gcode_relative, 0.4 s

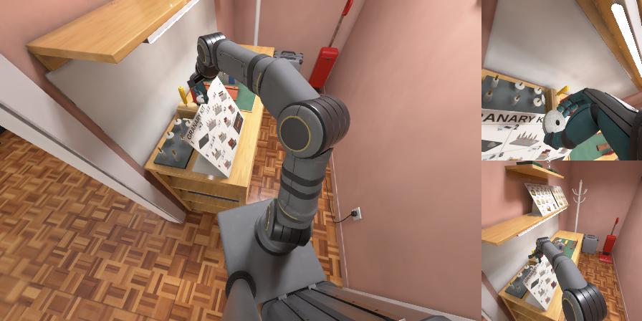R 539 148 337, 0 -1 -100, 91 42 0, 39, tips 13 12 105, 18 63 105, 4 63 105. Base. Head -15 58. Camera 5 141 714, 51 -14 -85, -26 -97 0

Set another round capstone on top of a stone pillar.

G91 G1 X0.2 Y0.9 Z-0.2 A0.0 B0.0 C0.0 S24.2
M100 (base) 15.3 116.7 -13.1
